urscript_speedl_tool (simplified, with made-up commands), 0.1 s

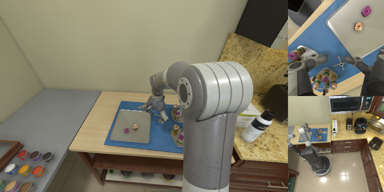R 73 607 533, -1 100 2, -69 -2 73, 45, tips 0 -35 158, 30 126 156, 0 33 160, -30 124 157. Base. Head -2 39. Camera 753, 0 62 78, 100 0 0

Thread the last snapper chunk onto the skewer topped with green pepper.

speedl(in_tool([0.151, 0.147, 0.119, -0.01, 0.01, 0.21]), a=5)
rq_move(179)
set_thumb([0.000, 0.000, 0.000])
set_index([0.000, 0.000, 0.000])
set_middle([0.000, 0.000, 0.000])
set_ring([0.000, 0.000, 0.000])
set_base([0.000, 0.000, 0.00])
set_head([0.00, 0.00])
